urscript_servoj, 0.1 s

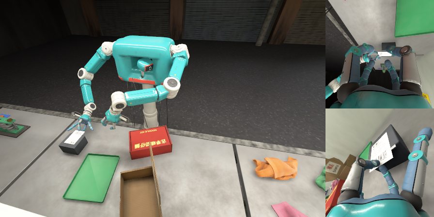R joints 18 51 -62 82 -83 -32 -33, 513 -336 856, 95 25 -21, -22 -1 -98, 2, tips 0 -9 120, 91 0 113, 0 7 119, -91 0 113. L joints 70 17 -57 63 83 -71 -84, 529 -36 1017, -1 -47 -88, 71 62 -34, 40, tips 0 27 123, 27 0 123, 0 -26 123, -26 0 123. Torso joints 570. Base. Camera 1032 440 1619, -75 -22 -62, -28 96 -1
servoj([0.3135, 0.8941, -1.0746, 1.4325, -1.4557, -0.5617, -0.5834]) # right
rq_move(250) # right
set_thumb([0.000, -0.009, 0.120]) # right
set_index([0.091, 0.000, 0.113]) # right
set_middle([0.000, 0.007, 0.119]) # right
set_ring([-0.091, 0.000, 0.113]) # right
servoj([1.2170, 0.2925, -1.0021, 1.0947, 1.4537, -1.2414, -1.4604]) # left
rq_move(175) # left
set_thumb([0.000, 0.027, 0.123]) # left
set_index([0.027, 0.000, 0.123]) # left
set_middle([0.000, -0.026, 0.123]) # left
set_ring([-0.026, 0.000, 0.123]) # left
set_torso([0.570])
set_base([0.000, 0.000, 0.0000])

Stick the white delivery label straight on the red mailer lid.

servoj([0.3322, 0.8757, -1.0772, 1.3975, -1.4707, -0.5553, -0.5638]) # right
rq_move(226) # right
set_thumb([0.000, -0.015, 0.123]) # right
set_index([0.096, 0.000, 0.108]) # right
set_middle([0.000, 0.015, 0.123]) # right
set_ring([-0.096, 0.000, 0.108]) # right
servoj([1.2180, 0.2897, -1.0018, 1.0871, 1.4552, -1.2415, -1.4652]) # left
rq_move(174) # left
set_thumb([0.000, 0.027, 0.124]) # left
set_index([0.026, 0.000, 0.124]) # left
set_middle([0.000, -0.027, 0.123]) # left
set_ring([-0.027, 0.000, 0.123]) # left
